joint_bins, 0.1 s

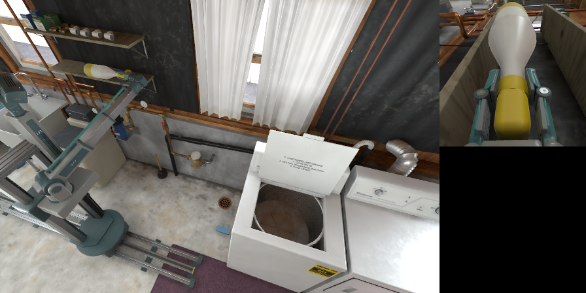R joints -70 112 217 227 93 -101 23, 105 823 1451, -99 15 -3, -2 1 100, 34. Torso joints 626. Base. Camera 1294 -360 2253, -19 65 -74, 95 30 1

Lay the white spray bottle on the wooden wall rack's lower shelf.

127 126 134 134 127 129 125 0 128 128 128 128
